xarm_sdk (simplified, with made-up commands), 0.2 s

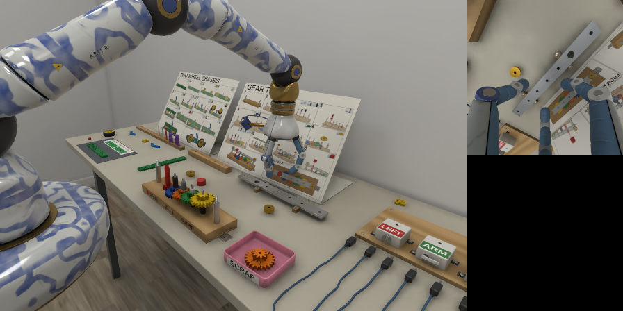R 642 -95 91, -2 0 -100, 99 15 -2, 59, tips 0 -38 146, 33 19 147, -33 19 146. Base. Camera 65 -557 415, 62 69 -37, 74 -67 1
arm.set_servo_cartesian([641.9, -94.5, 91.4, -178.6, -0.3, 98.6])
arm.set_gripper_position(355)
arm.move_thumb(0.0, -37.9, 146.5)
arm.move_index(32.6, 18.5, 146.6)
arm.move_middle(-32.6, 19.0, 146.3)
base.move(0.0, 0.0, 0.0)

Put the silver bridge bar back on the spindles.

arm.set_servo_cartesian([655.0, -97.1, 54.1, -179.6, 0.0, 91.6])
arm.set_gripper_position(356)
arm.move_thumb(0.0, -38.2, 146.5)
arm.move_index(32.3, 19.1, 146.5)
arm.move_middle(-32.7, 19.1, 146.2)
